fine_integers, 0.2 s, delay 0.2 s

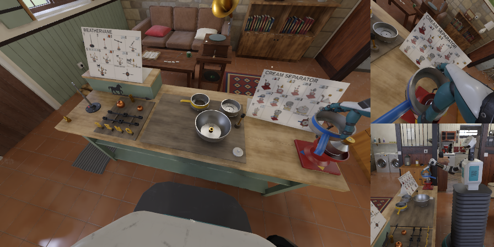R 490 -537 253, -7 0 -100, 100 -2 -7, 96, tips 15 -23 117, 21 117 117, 4 116 120, -12 111 120, -28 109 99. Base. Camera 84 5 678, 59 11 -80, 17 -99 -1
49017,-53711,25336,-22074,-21710,744,9600,1518,-2339,11723,2061,11650,11713,403,11563,12049,-1243,11077,11971,-2808,10926,9893,0,0,0

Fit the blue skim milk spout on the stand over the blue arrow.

49006,-53610,25441,-22065,-21699,788,9600,1242,-397,12331,1951,10940,12012,482,10365,12295,-1145,10377,12164,-2808,10927,9901,-5,-1,-186
